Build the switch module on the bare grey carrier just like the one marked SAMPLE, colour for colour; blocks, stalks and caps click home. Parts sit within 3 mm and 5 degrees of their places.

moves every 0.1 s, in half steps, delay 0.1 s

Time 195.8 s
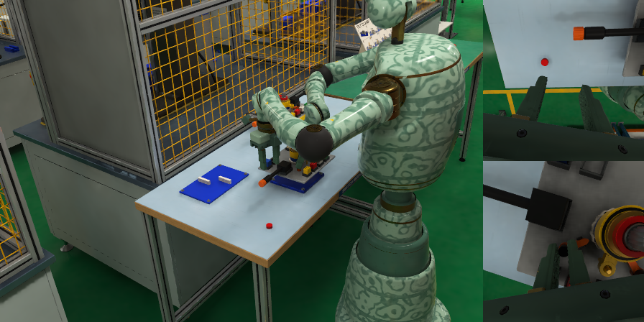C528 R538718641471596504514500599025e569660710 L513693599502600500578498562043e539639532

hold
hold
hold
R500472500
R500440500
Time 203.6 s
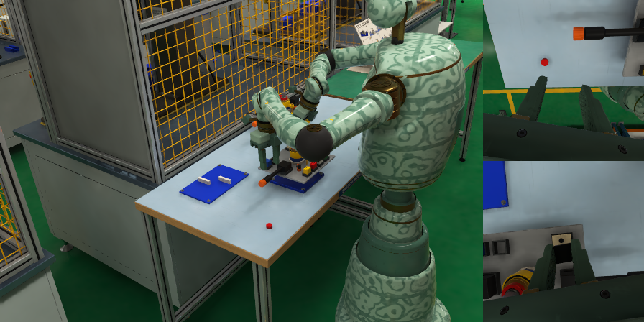C528 R536703680463590524554499584021e579654740 L513693599502600500578499562043e539639532

R415492406498510501500e455502387
R419510426499510503500e473516401
R433530448498508505500
R461542473
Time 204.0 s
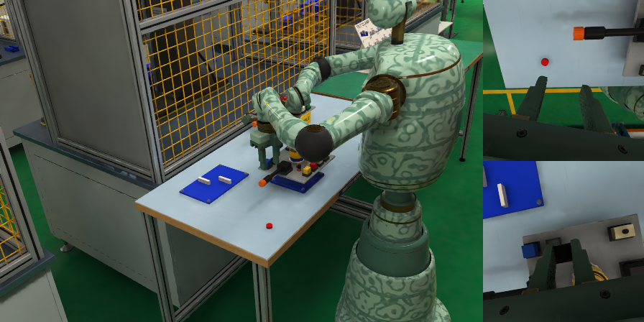C528 R519704661466590528561499579021e568654715 L513693599502600500578498562043e539639532

R486544493
R499528503498498501500
R502510504
hold
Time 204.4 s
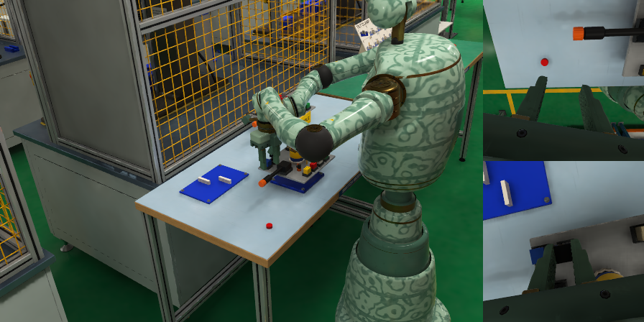C528 R516711660465590527561500579021e568660709 L513693600502600500578498562043e539639532

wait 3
R501500502
hold
R500500500
R500500500
hold
hold
R499506503500500489500
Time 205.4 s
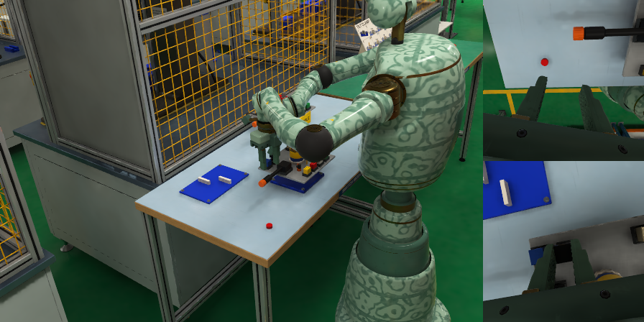C528 R516711660465590527561500579021e569660709 L513693599502600500578498562043e539639532

R499516503501500482500
R499520503501500487500
R500516500
R500510500
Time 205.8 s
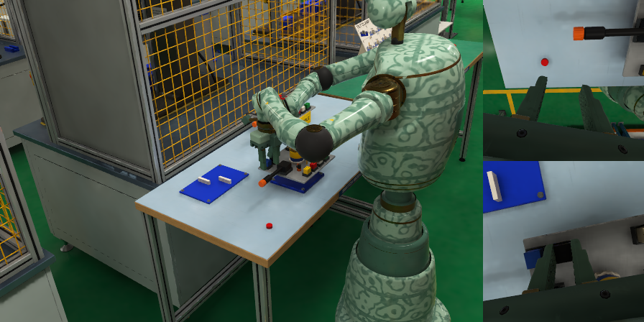C528 R515715660474592527561494579021e568661707 L513693599502600500578498562043e539639532

R498508501501500502500
R501508502499500509500
R503510501497500514500
R501510502498500512500
